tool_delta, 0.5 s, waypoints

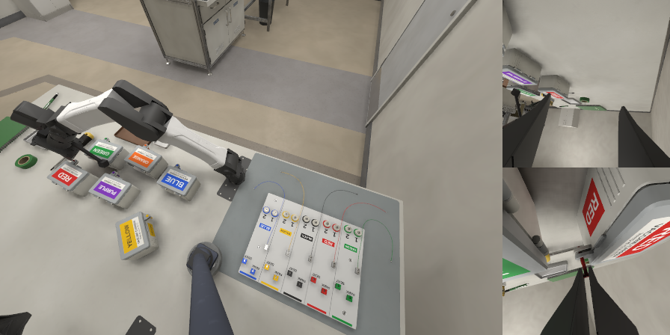R -670 544 341, -77 63 -1, -9 -13 -99, 7. L -479 442 -121, -44 72 54, -79 -3 -61, 75. Camera 627, 0 88 48, 100 0 0

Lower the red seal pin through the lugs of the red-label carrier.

R507499507500501500493 L500500500
